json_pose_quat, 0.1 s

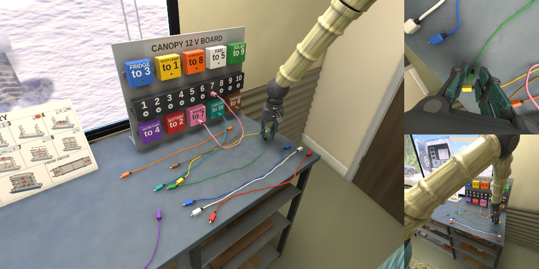R 658 -597 902, 11 -12 -99, 77 63 1, 26. Camera 230 162 1439, 64 -54 -55, -66 -75 -3
{"arm": {"position": [0.658, -0.597, 0.902], "rotation": [0.074, 0.427, 0.901, -0.031], "gripper": 0.026}}

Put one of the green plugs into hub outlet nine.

{"arm": {"position": [0.661, -0.596, 0.885]}}
